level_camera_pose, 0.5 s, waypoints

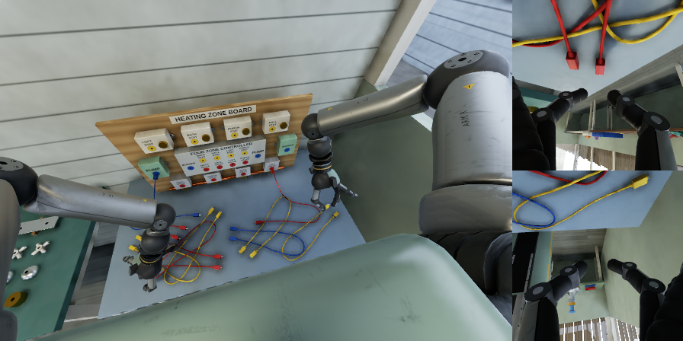R 269 587 276, 27 81 -52, 93 -8 36, 25, tips 0 -22 145, 23 102 129, 0 20 146, -23 100 131. L -392 708 46, -42 82 -39, 69 1 -72, 25, tips 0 22 145, 23 -101 131, 0 -20 146, -23 -102 129. Base. Camera 773, 0 80 60, 100 0 0
R567647319527581448593492536025t500500500i500500500m500500500r500500500 L402677261458582461569501428025t500500500i500500500m500500500r500500500 B500500500

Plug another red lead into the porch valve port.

Rr500504496 L402680261457582461569502427025t500500499i500497498
